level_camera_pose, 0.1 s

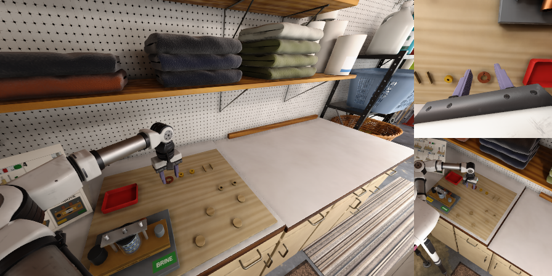R -161 459 434, 0 100 -1, -79 0 -61, 50. Base. Camera 557, 0 51 86, 100 0 0
R460615358500600499421500439050 B500500500

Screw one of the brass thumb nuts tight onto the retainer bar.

R463621371500600500450500413050
